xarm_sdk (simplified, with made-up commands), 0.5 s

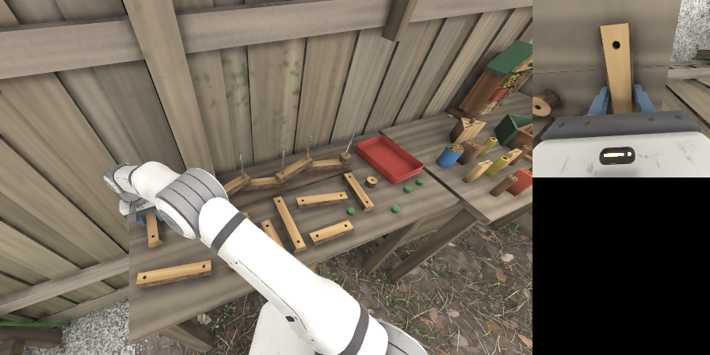R 296 676 19, 0 0 -100, -64 77 0, 46. Base. Head 16 48. Camera -1 172 713, 64 18 -74, 27 -96 0
arm.set_servo_cartesian([295.7, 675.6, 19.3, 179.9, 0.0, -140.4])
arm.set_gripper_position(352)
base.move(0.0, 0.0, 0.0)
head.move(15.8, 48.0)

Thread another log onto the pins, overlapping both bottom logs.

arm.set_servo_cartesian([295.7, 675.6, 37.1, 179.9, 0.0, -140.4])
arm.set_gripper_position(237)
base.move(-0.3, 0.0, 0.0)
head.move(15.7, 48.0)
